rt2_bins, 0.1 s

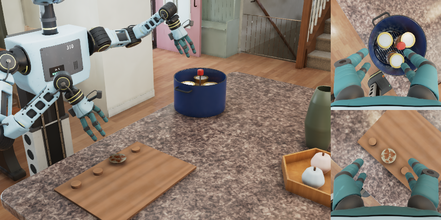R 422 -87 151, 37 34 -86, 68 -73 1, 94, tips 19 -55 131, 19 55 131, -19 55 131, -19 -56 131. L 337 567 277, 29 30 -91, 85 -51 11, 73, tips 18 45 131, 19 -45 131, -19 -45 131, -19 44 131. Base. Camera 1426 -877 808, -59 69 -42, 76 64 -2

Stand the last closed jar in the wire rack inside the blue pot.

1 128 128 128 128 128 128 39 128 128 128 128 128 128 128 128 128 128 128 128 128 128 128 128 128 128 87 128 128 128 128 128 128 128 128 128 128 128 128 128 128 128
